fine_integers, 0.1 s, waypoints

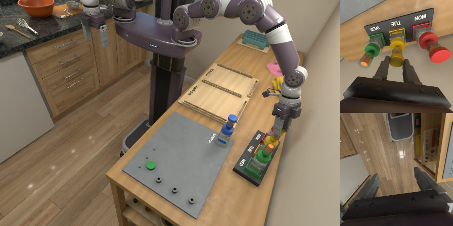R 324 -130 1196, 0 0 -100, 0 100 0, 94. L 216 744 1071, 14 25 -96, -87 50 0, 38. Base. Camera 940 590 1641, -65 -31 -69, -52 85 10
32425,-12995,119605,-3,-31412,-25,9400,21594,74427,107050,-14377,24967,2171,3792,0,0,0

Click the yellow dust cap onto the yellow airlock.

32596,-12891,119605,0,-31405,1,9400,21698,74256,105250,-14396,25008,2087,2364,-10,-18,-3
